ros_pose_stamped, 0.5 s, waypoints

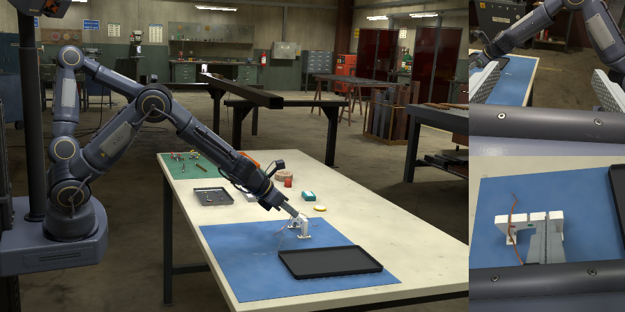R 696 -361 942, 77 -8 -63, -10 -100 0, 0. L 377 69 1203, -2 -100 -7, -100 2 1, 110. Camera 17 -1517 1442, 37 90 -24, 93 -37 4
right_pose: {position: {x: 0.6961, y: -0.3610, z: 0.9420}, orientation: {x: 0.903, y: -0.044, z: 0.428, w: 0.022}}
right_gripper: {position: 0.0000}
left_pose: {position: {x: 0.3773, y: 0.0694, z: 1.2030}, orientation: {x: 0.514, y: -0.521, z: 0.474, w: 0.491}}
left_gripper: {position: 0.1100}

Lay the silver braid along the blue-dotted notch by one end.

right_pose: {position: {x: 0.7715, y: -0.3703, z: 0.9325}, orientation: {x: 0.908, y: -0.049, z: 0.416, w: 0.020}}
right_gripper: {position: 0.0023}
left_pose: {position: {x: 0.3775, y: 0.0696, z: 1.2029}, orientation: {x: 0.513, y: -0.521, z: 0.474, w: 0.491}}
